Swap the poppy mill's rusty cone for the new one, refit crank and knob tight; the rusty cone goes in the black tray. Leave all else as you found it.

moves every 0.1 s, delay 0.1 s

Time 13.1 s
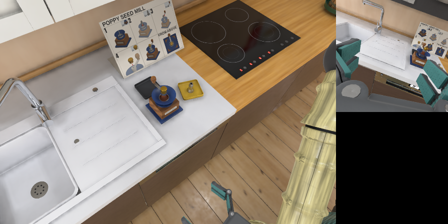C557 R522660280429522567568500573112e596578334

hold
R498500507496500500500e512496505
R496499520489501499500e527495518
R494498533482503498500e533507544
R492499544477504498500
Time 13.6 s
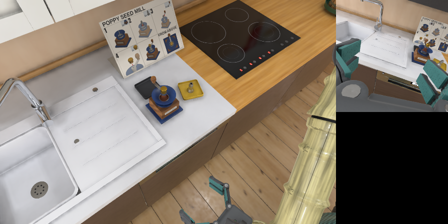C557 R520659285430529565569507572112e602576337

R489500549476505497500
R490499549477506497500
R490499547477506497500
R490500547478507496500
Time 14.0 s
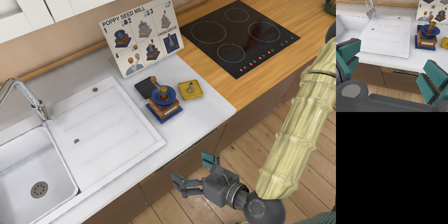C557 R516659306436553556575528560112e616588365

R489501549480508497500
R489500549484509500500
R490500548486510502500e520529529
R490501548486512505500
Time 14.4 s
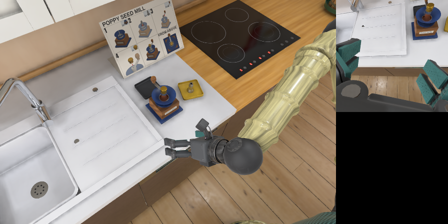C557 R511659328444569546582540540112e628603383

R489503549486514506500
R489503548485517507500
R489503547483519505500
R490505548480521501500
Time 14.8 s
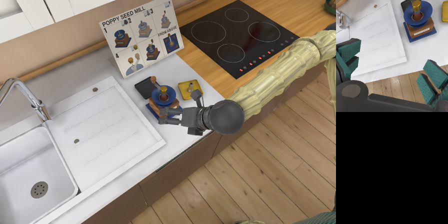C557 R506660349448575541584553509112e635614393

R490506548478522498500
R490507548478523496500e494518509
R490507547479525495500e489516507
R490509547480527494500e484513504
